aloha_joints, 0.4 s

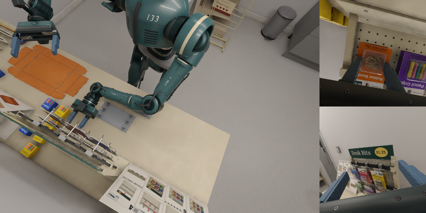R joints 82 76 -82 127 33 -1 -125, 483 -149 411, 65 76 1, 76 -65 1, 110. L joints 51 2 -91 72 -30 -86 102, 586 -7 109, 97 22 -13, -22 98 1, 49. Torso joints 436. Base. Camera 542 391 878, -36 -19 -91, -63 77 9
[0.892, 0.042, -1.586, 1.259, -0.531, -1.494, 1.783, 0.44, 1.438, 1.334, -1.435, 2.217, 0.576, -0.023, -2.175, 1.00, 0.436, 0.000, 0.000, 0.000]

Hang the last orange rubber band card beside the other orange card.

[0.891, 0.040, -1.585, 1.257, -0.531, -1.494, 1.784, 0.54, 1.438, 1.334, -1.435, 2.217, 0.576, -0.023, -2.175, 1.00, 0.436, 0.000, 0.000, 0.000]
